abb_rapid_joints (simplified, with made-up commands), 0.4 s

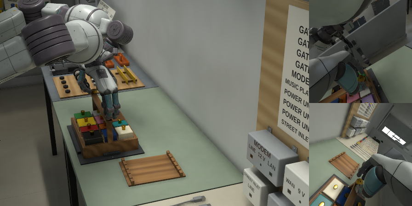R joints 152 28 -118 108 97 -104 155, 676 -134 1025, -1 0 -100, 10 -99 0, 26, tips 21 35 153, 34 81 155, 9 81 154. L joints 138 31 -106 86 134 -106 -124, 678 127 1024, 0 1 -100, 100 2 0, 26, tips 22 -35 153, 34 -81 154, 9 -81 154. Torso joints 376. Base. Camera 364 -1605 1708, 29 87 -40, 95 -32 -2
T_ROB_R: MoveAbsJ [151.6,27.6,-118.3,108.5,97.0,-104.2,154.9], v10, fine, tool0;
T_ROB_R: g_MoveTo 25.5;
T_ROB_R: Set_thumb [21.0,35.4,152.8];
T_ROB_R: Set_index [34.0,81.3,154.6];
T_ROB_R: Set_middle [9.2,81.2,154.0];
T_ROB_L: MoveAbsJ [137.9,31.3,-106.5,86.2,134.2,-105.7,-124.5], v10, fine, tool0;
T_ROB_L: g_MoveTo 26.0;
T_ROB_L: Set_thumb [22.1,-34.7,152.9];
T_ROB_L: Set_index [34.2,-80.8,154.3];
T_ROB_L: Set_middle [9.0,-81.3,153.9];
Set_torso [375.8];
Set_base [0.0,0.0,0.0];

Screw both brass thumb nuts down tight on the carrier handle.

T_ROB_R: MoveAbsJ [152.0,37.7,-116.0,121.3,75.3,-91.0,120.5], v150, fine, tool0;
T_ROB_R: g_MoveTo 26.8;
T_ROB_R: Set_thumb [21.2,35.0,152.9];
T_ROB_R: Set_index [34.0,81.6,154.6];
T_ROB_R: Set_middle [9.2,81.4,154.0];
T_ROB_L: MoveAbsJ [139.0,40.5,-107.1,91.3,140.1,-83.9,-91.3], v100, fine, tool0;
T_ROB_L: g_MoveTo 27.8;
T_ROB_L: Set_thumb [21.1,-33.7,153.0];
T_ROB_L: Set_index [34.4,-81.5,154.3];
T_ROB_L: Set_middle [9.0,-81.6,153.8];
Set_base [0.1,-0.1,0.0];
